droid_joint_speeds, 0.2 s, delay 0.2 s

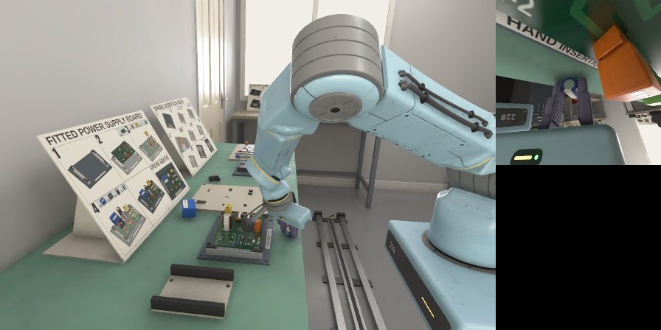R joints -37 65 -59 125 44 46 59, 420 -107 10, -24 -31 -92, 77 -64 1, 20. Torso joints 584. Camera 433 580 383, 12 -95 -29, -99 -13 2

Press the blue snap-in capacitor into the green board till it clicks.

[-0.06, -0.05, -0.12, 0.02, -0.10, 0.10, -0.02, 1.00, -0.005]
